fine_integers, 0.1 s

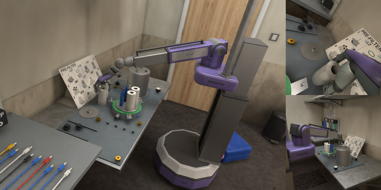R 766 307 825, 0 0 -100, 87 50 0, 74, tips 15 3 122, 24 92 122, 6 92 123, -9 31 79, -18 32 71. Base. Camera 291 1534 1555, 13 -86 -49, -97 -22 14
76592,30728,82502,15682,27222,-54,7445,1487,271,12194,2393,9224,12229,609,9206,12298,-912,3142,7873,-1844,3208,7056,0,0,0

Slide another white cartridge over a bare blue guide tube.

76599,30730,82517,15684,27223,-56,6379,1487,930,12193,2391,8555,12332,609,8546,12298,-876,3109,7760,-1795,3249,7046,7,-10,0
